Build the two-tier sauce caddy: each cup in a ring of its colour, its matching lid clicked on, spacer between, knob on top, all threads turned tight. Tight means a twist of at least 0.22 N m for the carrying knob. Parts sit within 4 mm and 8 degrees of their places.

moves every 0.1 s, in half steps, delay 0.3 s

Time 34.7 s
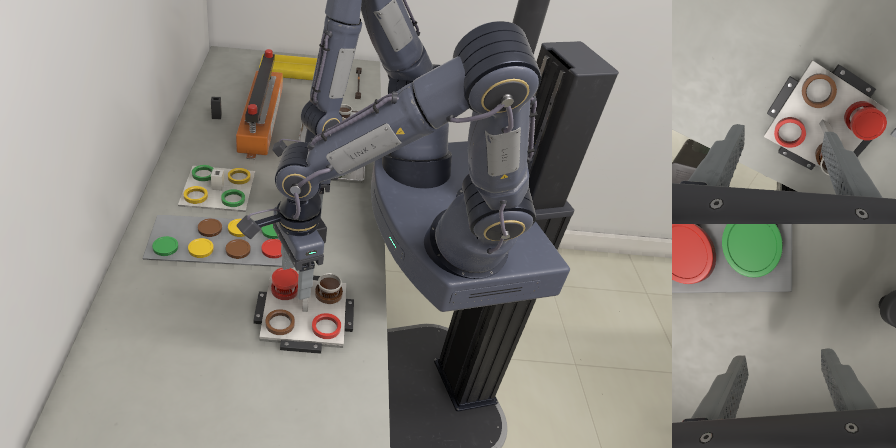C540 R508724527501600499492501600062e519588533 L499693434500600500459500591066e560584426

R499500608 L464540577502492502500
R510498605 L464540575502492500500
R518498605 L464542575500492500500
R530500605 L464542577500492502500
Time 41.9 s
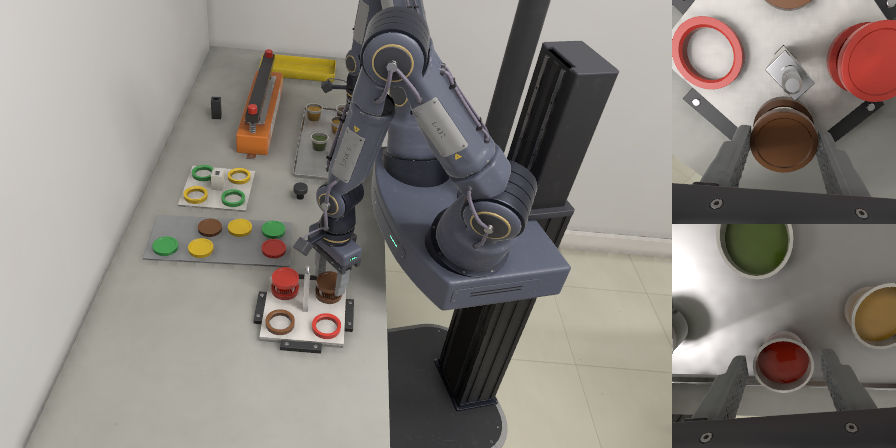C540 R533732612499600500493500600062e539596605 L517729468499600500437499578055e531594458

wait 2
R502498498500500500483 L500506498500500498512
hold
L500506498500500500500
hold
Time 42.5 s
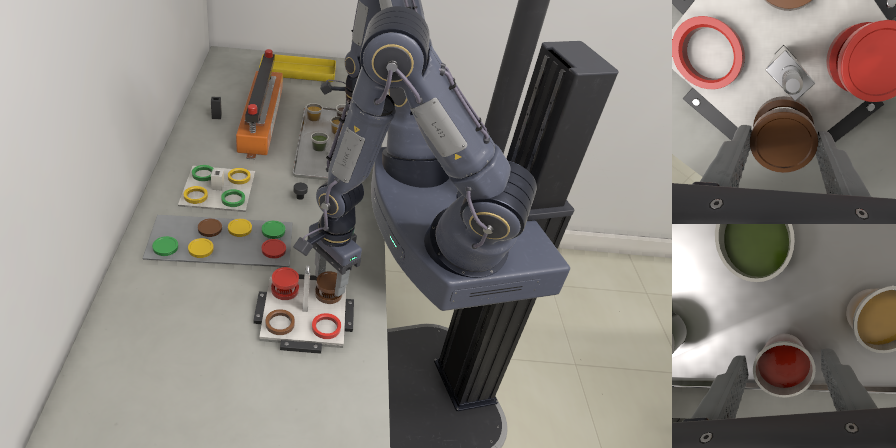C540 R533733612499600500493500600062e538597605 L517729468499600500437500578054e531594458

hold
hold
R502486498 L504488499
R502466498 L504472499
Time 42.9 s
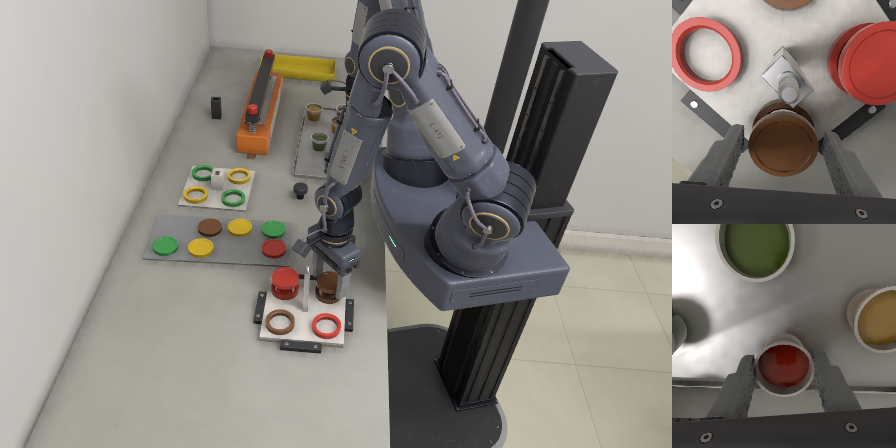C540 R533733612500600500493500600047e538596605 L517730467500600500437500578066e531594458

R502438498 L510464479500498500500
R502412498 L519466451500496500500
R499396492 L528476424500494500500e539478428
R495390483 L534484409500492500500e538486421
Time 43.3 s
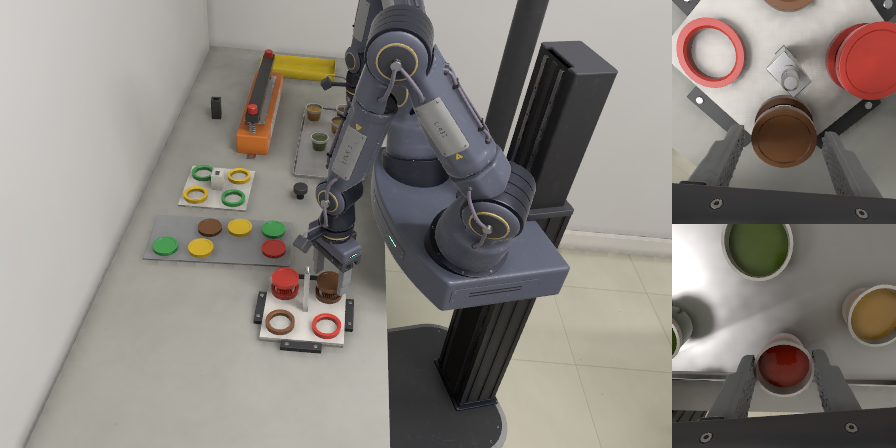C540 R533728612500600500493500600047e540594603 L517726467500600500437500578066e533592457

R484400465 L537492403500492500500e537490427
R471418444500502500500 L535494405500494500500
R459444424500504500500 L535494407500492500500
R453470412500504500500 L535492407500492500500
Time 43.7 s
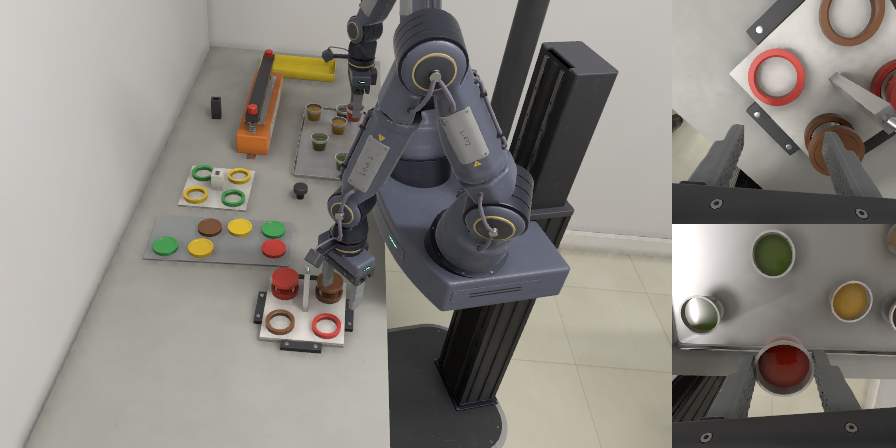C540 R532707610499600500493500600047e553580583 L523721451500600500433500575066e541588443

R450488406498504500500 L535492407498492500500
R446496403498504502500 L535492405498492500500
R448500403498504502500 L533494406500492500500
R446502401500504502500 L535494407500492500500
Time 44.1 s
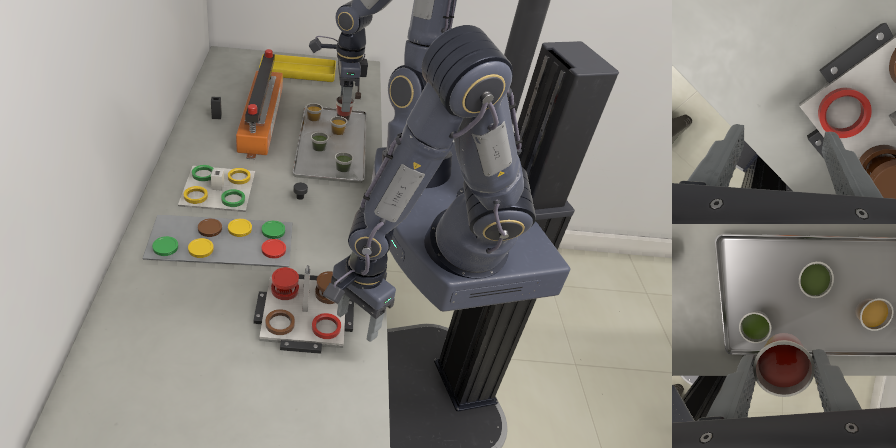C540 R522696594500600501496499600047e564576570 L530720431500600501429499571066e551586428

R453502400500506502500 L530494422
R457502397498506502500 L522494445498496500500
R468500395 L512496468
R479500391498504500500 L506498487
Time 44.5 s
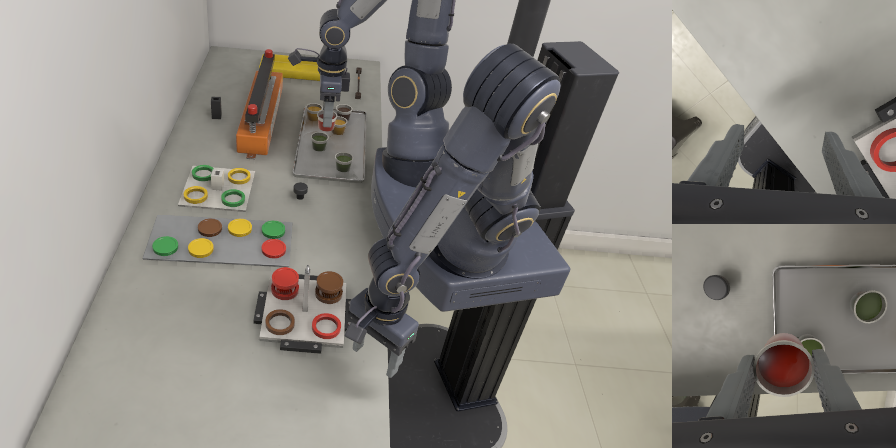C540 R511696573499600502499498600047e562577574 L537719411500600501426499567066e563587417

R493500389498506500500
R503502389
R510500388498504502500e399532507
R514500389498506500500e397532486
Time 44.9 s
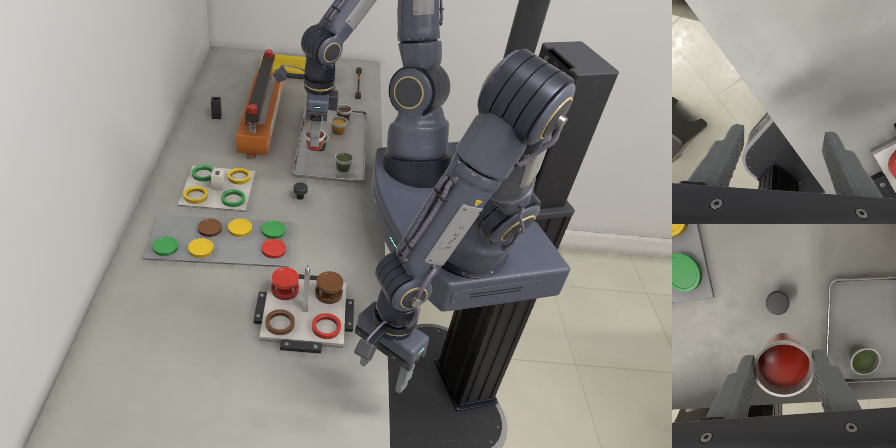C540 R505696551499600502502498600047e550581584 L539718405500600500425500566066e567587414

R513500393498506500500e401530462
R515500391498506500500e407528443
R516500389e415528428
R513500393500504500500e427526418
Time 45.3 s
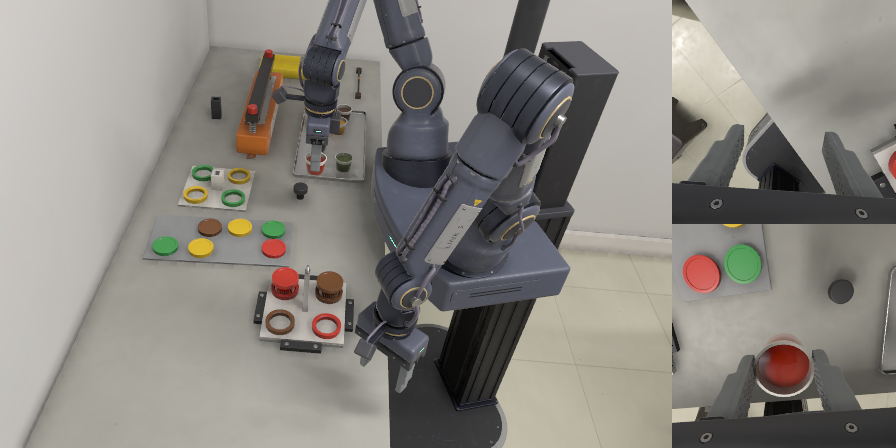C540 R507696527499600501505499600047e529587585 L539718405500600500425500566066e567587414

R513500391500504500500e439526410
R514498389498504500500e450526406
R515498393498504500500e462526406
R515498391498504502500e471526401
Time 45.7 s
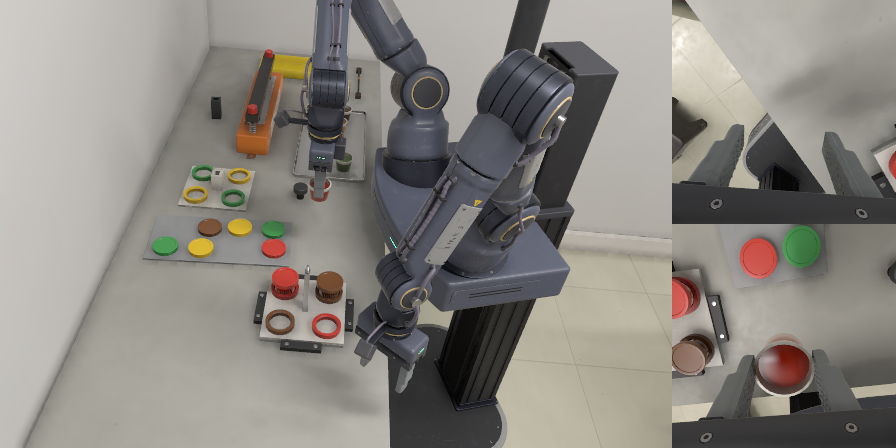C540 R509697503499600501508499600047e511593570 L539718405500600500425500566066e567587414

R513500393500504502500e481528403
R513500393498504500500e488530405
R513500393498504500500e497530404
R513504393498504500500e501534405
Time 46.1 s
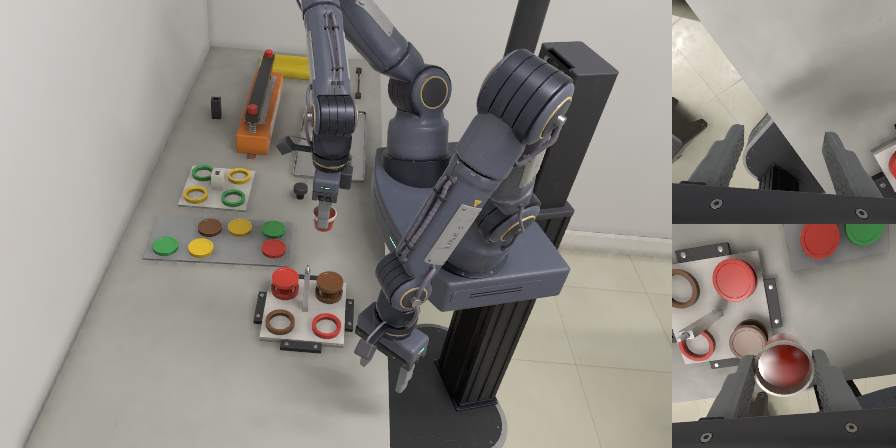C540 R512697479499600501511499599047e502599549 L539718405500600500425500566066e567587414

R513524401500506500500e503542405
R511550415498506502500e504550411
R507574438498504502500e501554427
R504590468498504500500e495554446
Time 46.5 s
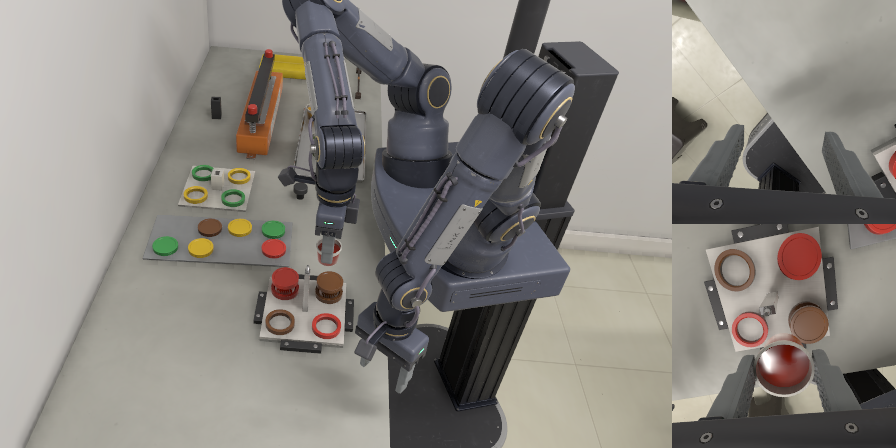C540 R514698456500600501514499599047e501606528 L539718405500600500425500566066e567587415

R502588490498504500500e492548462
R500570500e492536476
R500542502498502502500e496522487
hold
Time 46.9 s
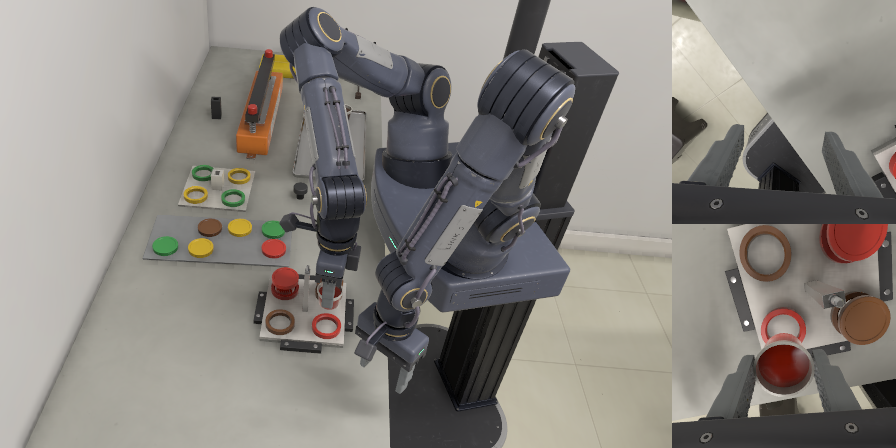C540 R516715444500600501518499598047e501617512 L539718405500600500425500566066e567587415

R504502503
R502498502
hold
hold
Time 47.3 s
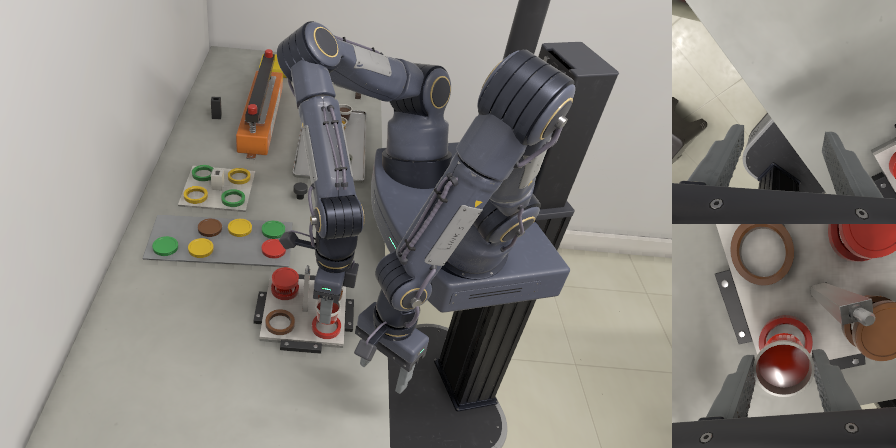C540 R515722444499600500519500598047e500622508 L539718405500600500425500566066e567587415

hold
R501498504 L499500504
R501498506 L499500506
hold
hold
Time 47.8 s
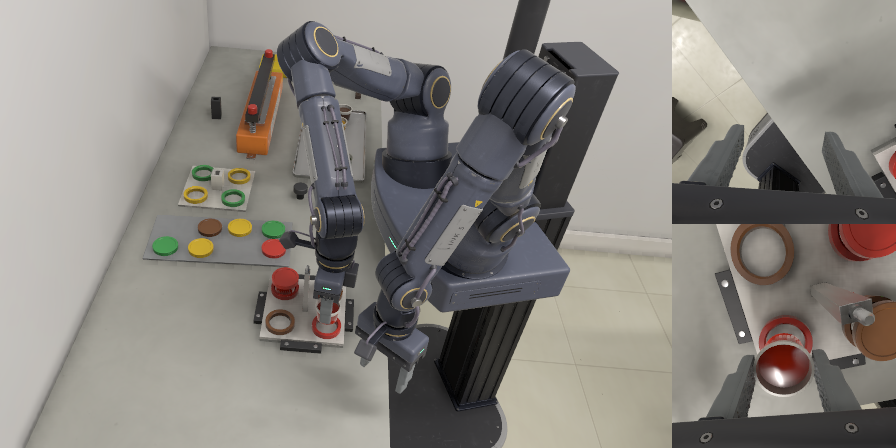C540 R516723444499600500519500598047e500622508 L539718405500600500425500566066e567587415

hold
R502516502
R504532503
R504538503500498498500
R502532500
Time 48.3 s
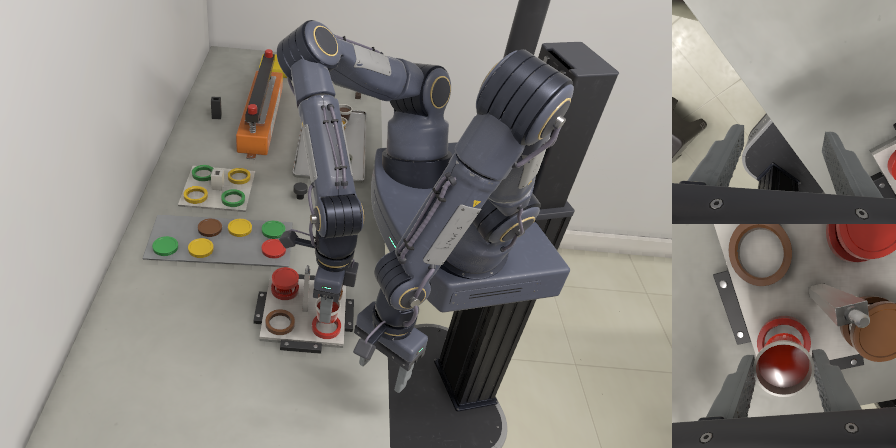C540 R515722445499600500519500598047e500622509 L539718405500600500425500566066e567587415

R500520502500500500500
hold
hold
R502498502500500500515
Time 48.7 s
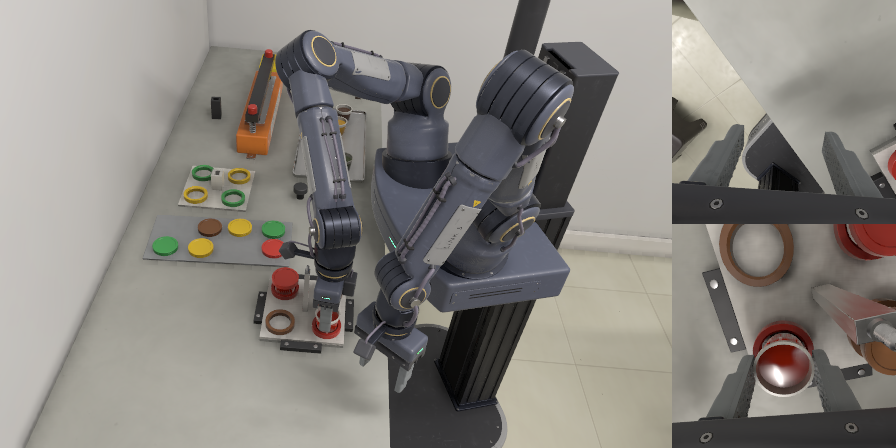C540 R516730445500600501519500598047e499626506 L539718405500600500425500566066e567587415

hold
hold
hold
R502496502
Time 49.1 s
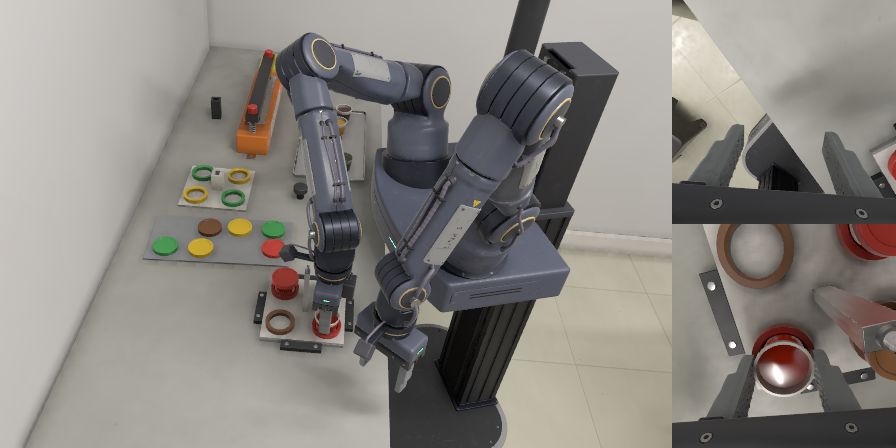C540 R516731445500600501519499598047e499626506 L539718405500600500425500566066e567587415

R502478502
R501454504
R500426512e498460532
R500408524e498450548
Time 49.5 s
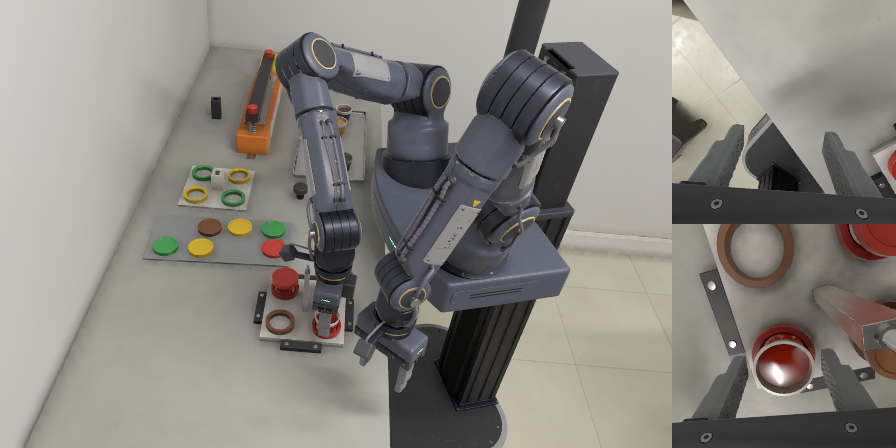C540 R516730445500600501519499598062e499626506 L539718405500600500425500566066e567587415

R497416552500496500500
R494434578500494500500 L501498506
R492462600500494500500 L496496524
R491488608500494500500e488466589 L489498549
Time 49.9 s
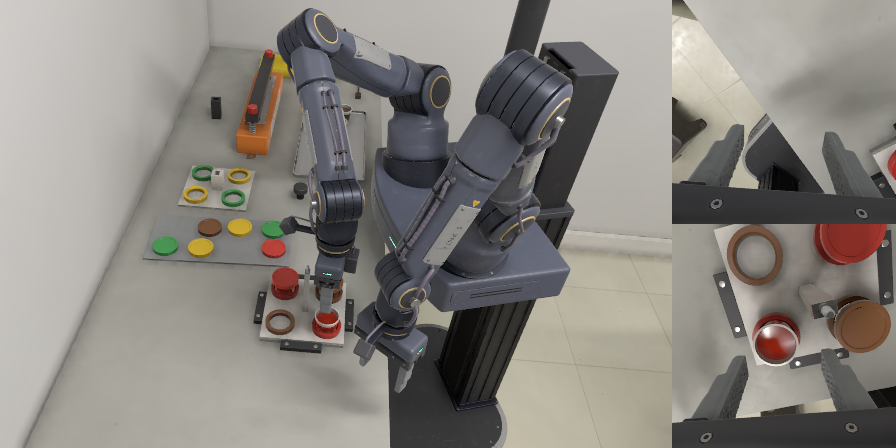C540 R515714448499600500518500598062e500618512 L539719405500600500425500566066e567587415

R492504614500494500500e488474589 L480498580
R492508612500494498500e497476587 L474498599
R492508614502494498500e505476588 L474498611
R492508612502494500500e509480589 L474500613
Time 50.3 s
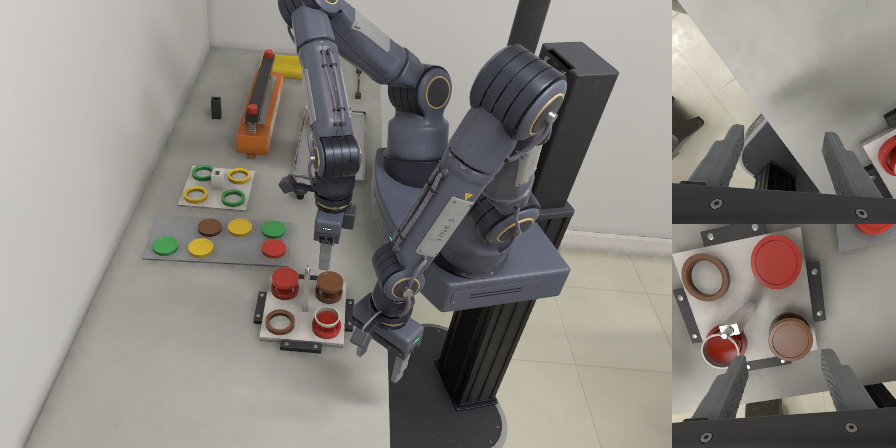C540 R513708469499600500514500599062e498607531 L537718412500600500425500566066e565586417

R492508612500492500500 L474498613
R493508610500492500500 L472498611
R492508614500494500500 L472498613502500500500
R493508610500494500500 L472500611
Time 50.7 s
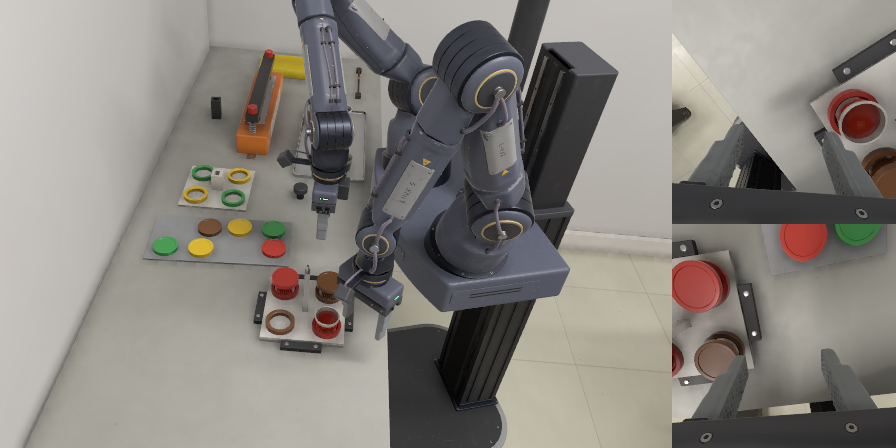C540 R512710493500600500509500600062e499602550 L531718435500600499425500566066e555585429

R492510612502494500500e542484587 L464500609
R493510610502494500500e547486581 L457498606
R492508612502494500500 L446498600
R493508610500492500500 L437498592
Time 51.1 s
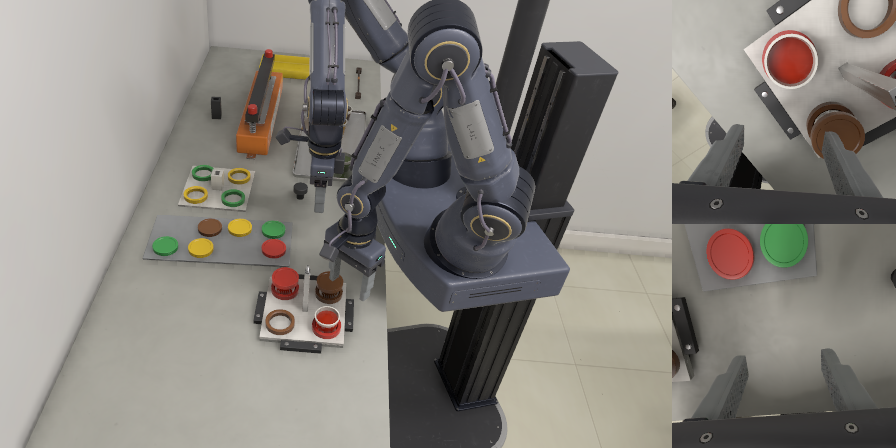C540 R510712517500600499504501600062e506597569 L525718459500600500425500566066e546585446

R495508609500492500500 L427500582e462528534
R497508609502494500500 L419500577
R503508610502494500500 L414500570
R509508609500492500500 L415502568
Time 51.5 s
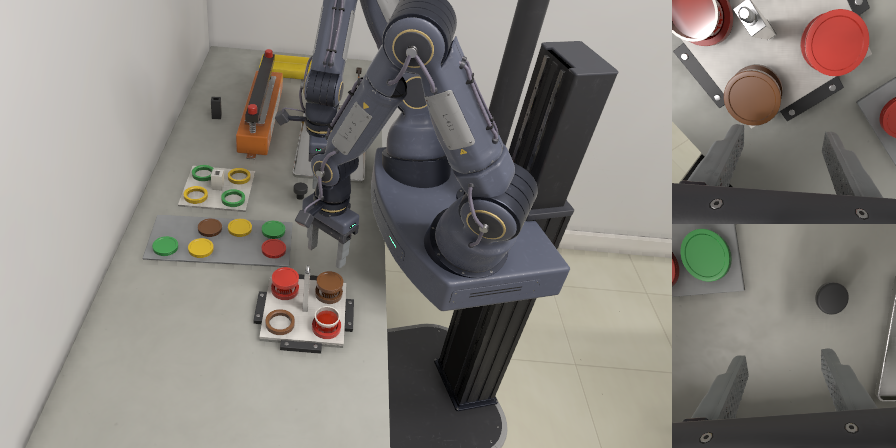C540 R508714541500600499499501600062e519593585 L512718479500600500425500566066e540588459

R515506608502492500500 L420520561
R519506611502492500500 L429538555
R522508607502494500500 L458548531
R525508610502494500500 L481548513
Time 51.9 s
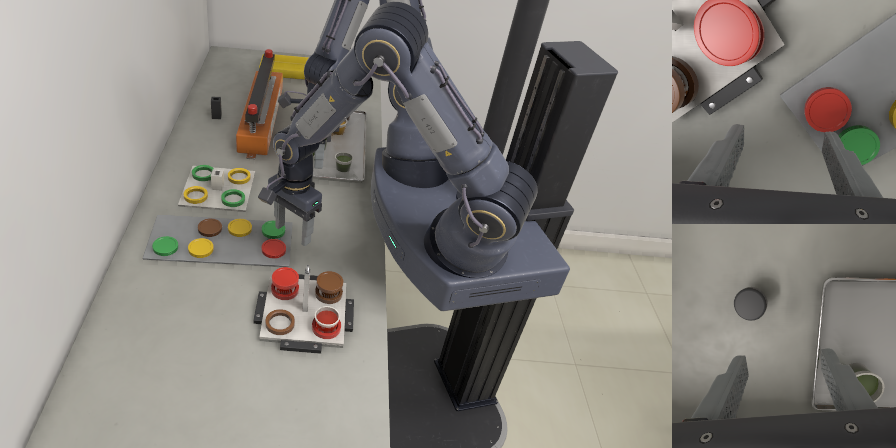C540 R509716564500600499494501600062e533590592 L494719495500600500424500566066e531595466

R526506608502492500500e535502518 L498530502
R527506610500492500500 L500510498
R525506610500492500500
R526508606502492500500 L502498498500500500500
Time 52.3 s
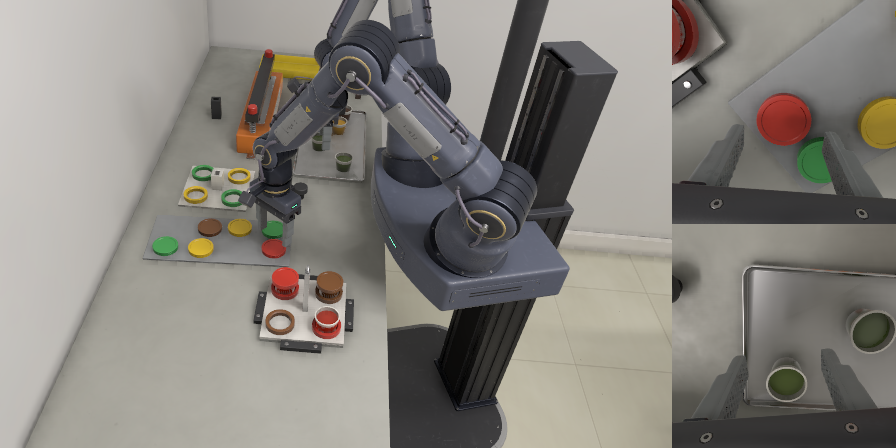C540 R513718588500600500490500599062e543588595 L486729501500600500425500566066e522605473

R526508606502492500500
R525506610502492500500
R525506610500492500500
R526508608500492500500e531532544
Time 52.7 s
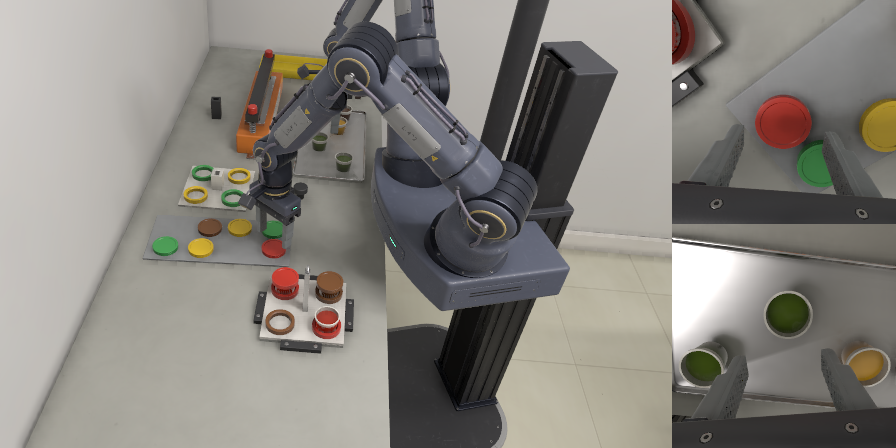C540 R518720611500600500484500599062e549590600 L486729501500600500425500566066e522606473

R526508606502492500500e531536544
R525506600502494500500e527536541
R520504581502494500500e520532534
R513504553
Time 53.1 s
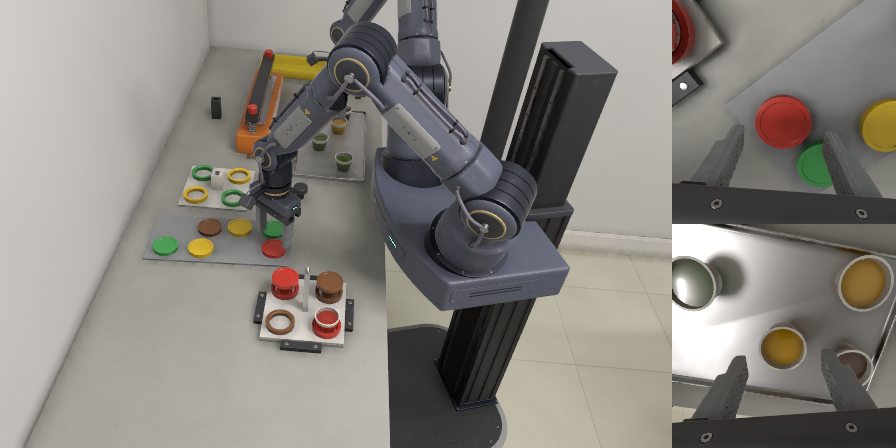C540 R523722634500600499479501598062e555595608 L486729501500600500425500566066e522606473

R507500528
R505498509
R502498500
hold
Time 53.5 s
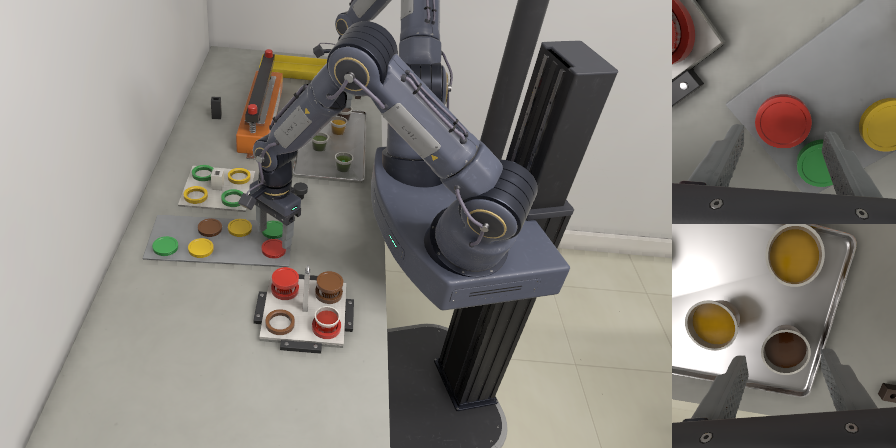C540 R526723650500600500476500597062e560602615 L486729501500600500425500566066e521606473

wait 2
R503498496 L503498496
R503498494
L501498496
hold
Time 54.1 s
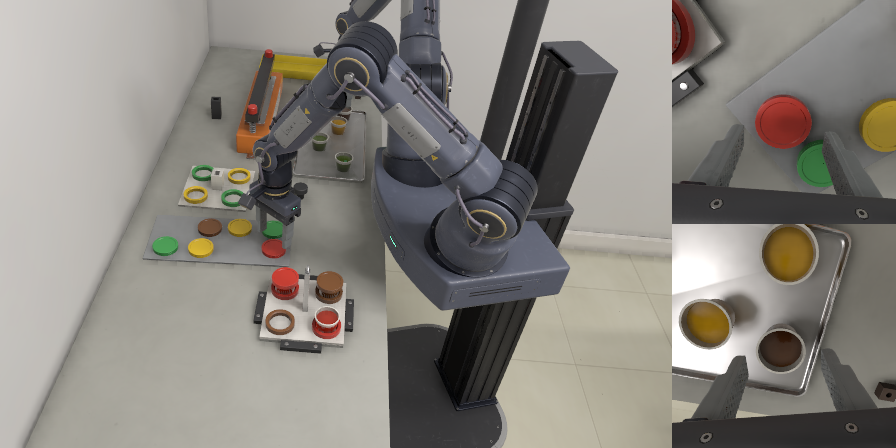C540 R526723650500600500476500597062e560602616 L486729501500600500425500566066e521606473

hold
hold
L502516498
L502534498
L502542498
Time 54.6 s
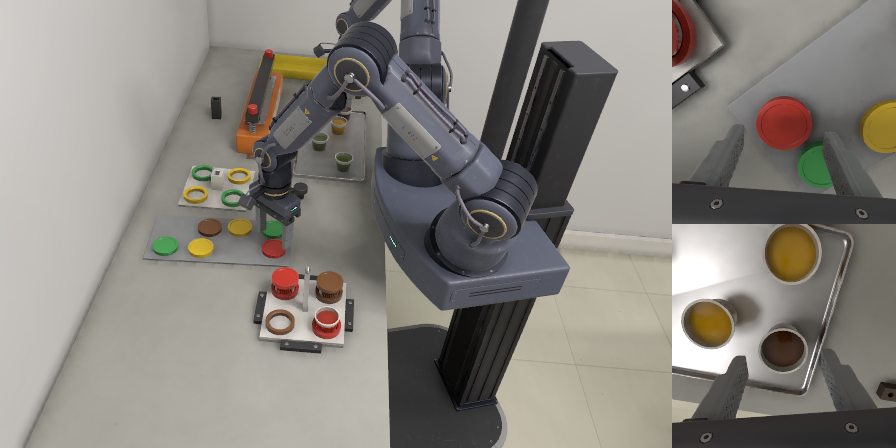C540 R526723650500600500476500597062e560602616 L486729501500600500425500566066e522606473

L500536498
L502520498
hold
hold
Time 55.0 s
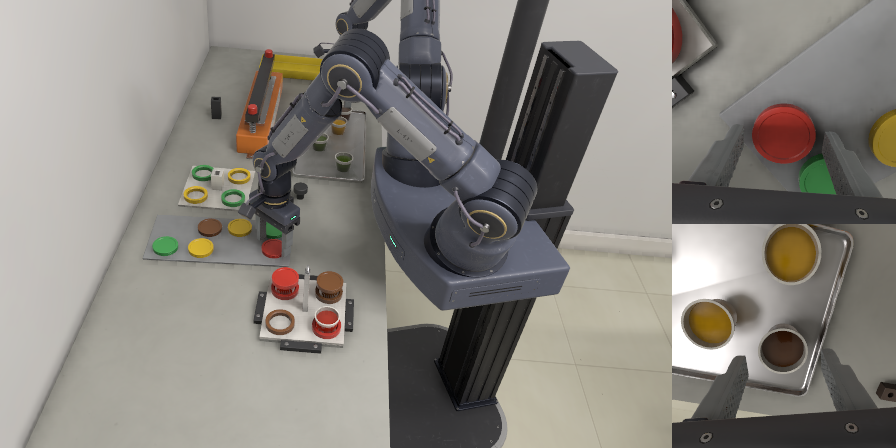C540 R526723650500600500476500597062e560602616 L486736501500600500425500566066e519610475

hold
L502498498500500502480
hold
hold
L502500498
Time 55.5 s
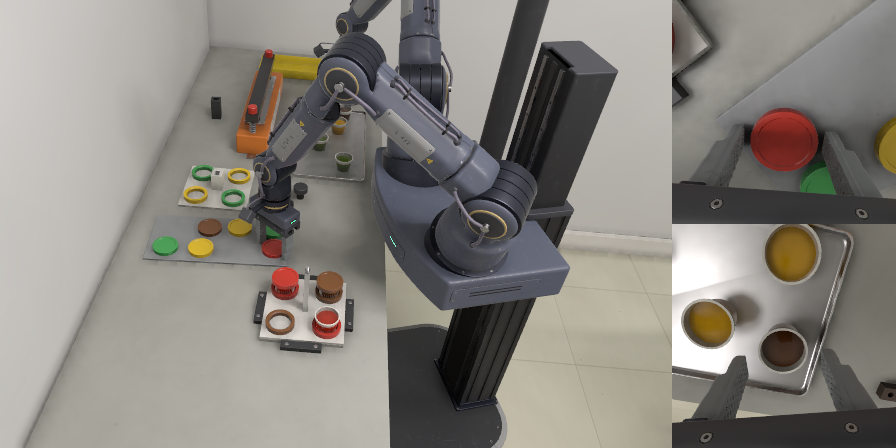C540 R526723650500600500476500597062e560602616 L486738501500600500425500566066e518612476

hold
hold
L502496498
L502480498500500500490
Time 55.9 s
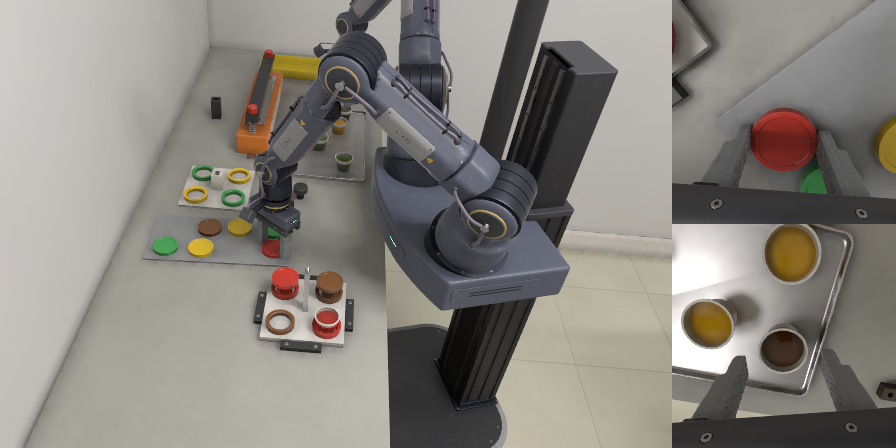C540 R526723650500600500476500597062e560602616 L486738501500600500424500566055e518612476

L507458495500502500500
L525440482500512500500
L545434465500522500500
L564452450500528498500e536448445
L573476442500532498500e530460446
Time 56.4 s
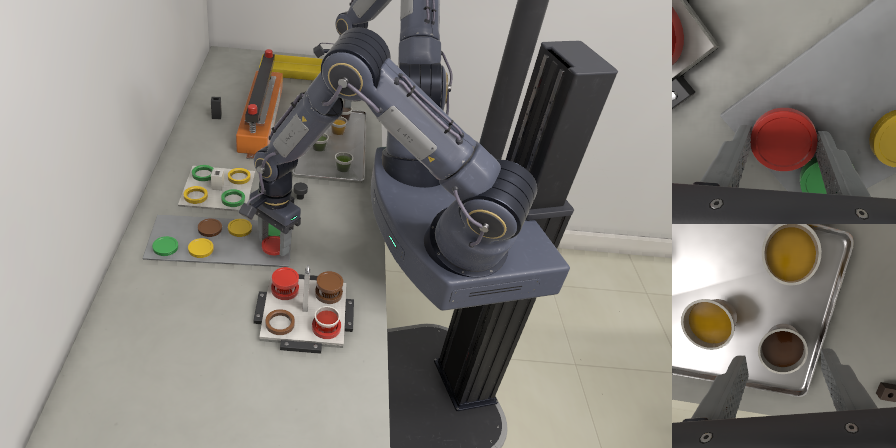C540 R526723650500600500476500597062e560602616 L486734500500600500425500566054e520609475

L576488438500536500500e530466455
L576488440500536500500
L572488436498536500500
L563490432498536500500
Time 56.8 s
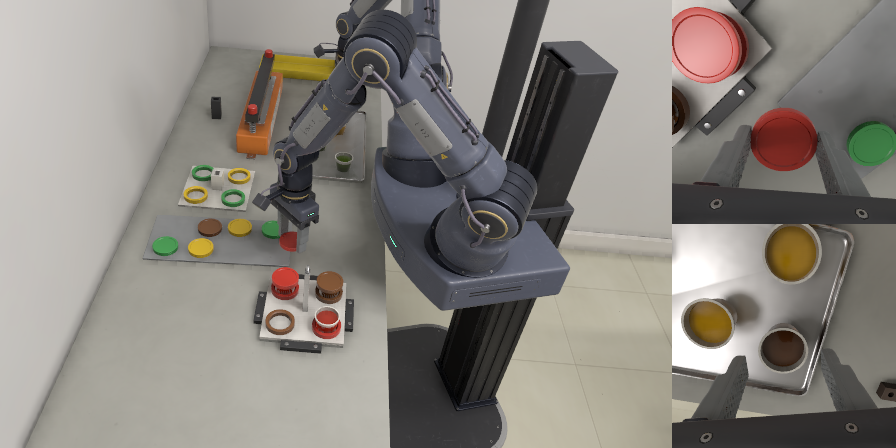C540 R527723650500600500476500597062e560602616 L498724491500600500439500579054e528597464

L549490427500536498500
R500498498 L536490423500536498500
L523490417500536500500
L511490413498536500500
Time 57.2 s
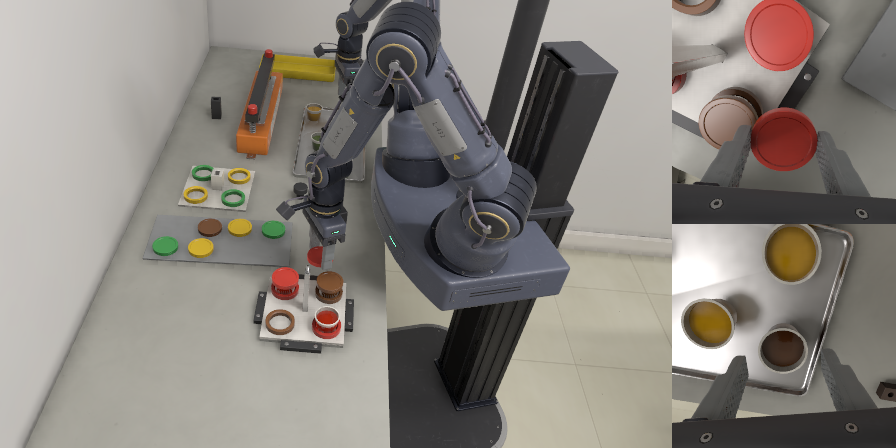C540 R527723650500600500476500597062e560602616 L513721478499600500463500593054e535591455

L500490411498536500500
L493490411500534500500
L493492426500526500500
L495494448500518500500
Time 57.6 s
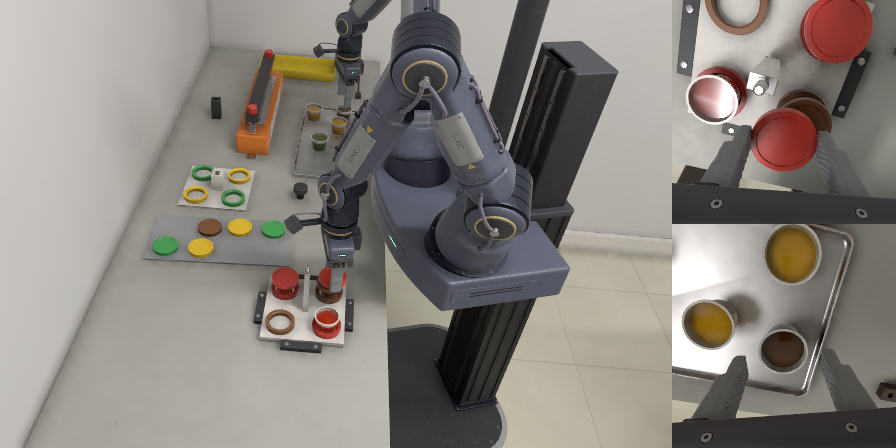C540 R526723650500600500476500597062e560602616 L518719460500600500489500599054e541589440

L498496475498510500500
L499498492
hold
hold
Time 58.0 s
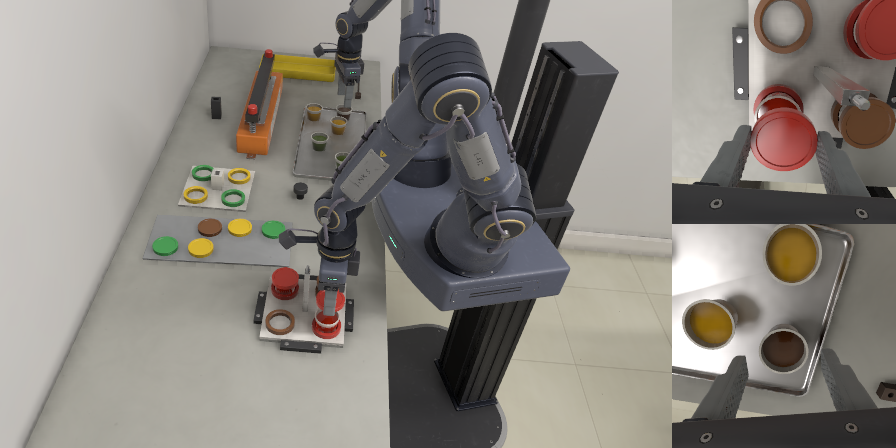C540 R526723650500600500476500597062e560602616 L516718445500600500509500600054e546589427

R502502498 L500516500
R504508499 L500534500502500502500
R504516499 L500544502
R504522499 L500544502
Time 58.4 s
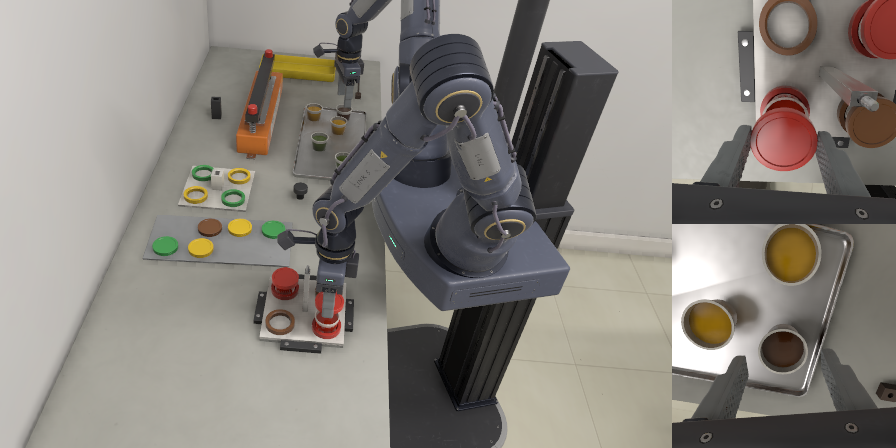C540 R526723650500600500476500597062e560602616 L516718444501600499510501599054e546589426

R504524499498500500500 L500538500
R504522499 L502530498
R502520498 L502520498
R501520496 L502520498
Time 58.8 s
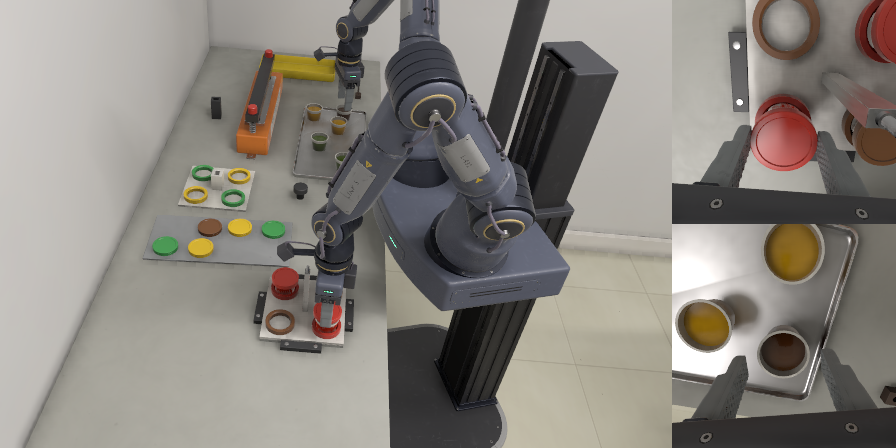C540 R527726650500600500476500597062e560604617 L515726445500600500510500599054e538594429

R498514498 L502516498
R500510498 L502510498
L502508498
hold
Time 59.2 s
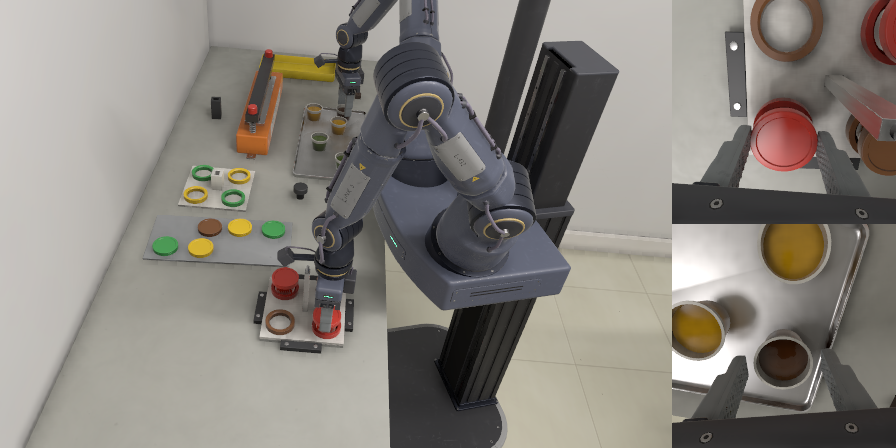C540 R527731650500600499476501597062e559608620 L515728445499600500510501599054e535595431

hold
hold
R500498498502500500483 L502508498500500500512
hold
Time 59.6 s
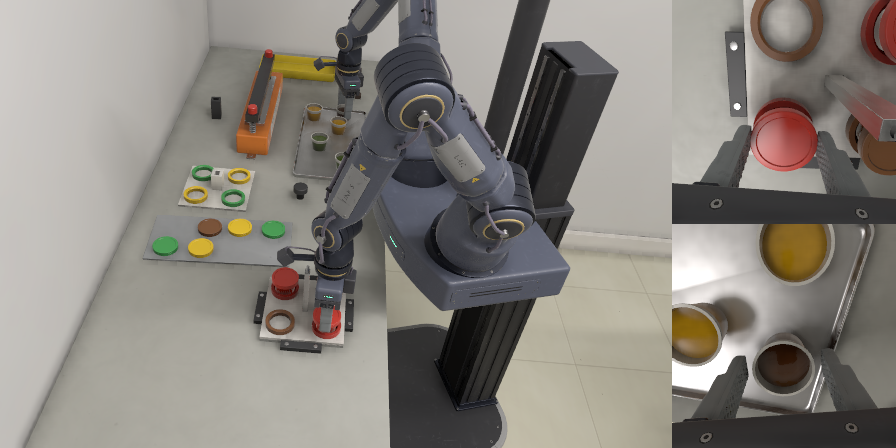C540 R527733650500600499476501597062e559609621 L515728445499600500510500599054e536595430

hold
hold
hold
hold
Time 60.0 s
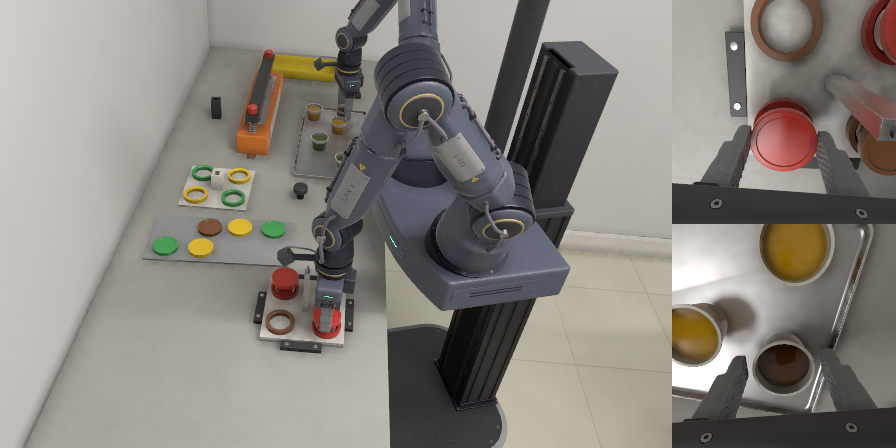C540 R527733650500600500476500597056e558608621 L515728445499600500510500599054e535595431

R502494498
R502476498 L502496500
R501452494 L500492498
R496428477 L500488498
